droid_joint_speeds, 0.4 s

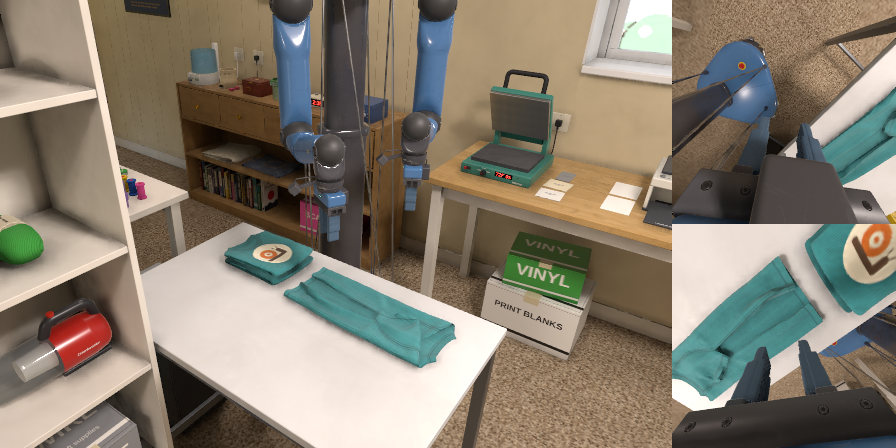R joints -2 0 109 1 -109 -95, 430 -198 180, 0 1 -100, -99 -14 0, 36. L joints -31 -7 118 -1 -111 96, 340 64 192, 1 1 -100, 91 -41 0, 36. Torso joints 836. Base. Camera 1549 -511 823, -85 25 -47, 27 96 2

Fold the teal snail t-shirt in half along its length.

[0.10, -0.01, -0.10, 0.00, 0.11, -0.26, 0.61, -0.20, 0.11, -0.19, -0.01, 0.09, -0.45, 0.61, 0.000, 0.000, 0.000, 0.000]
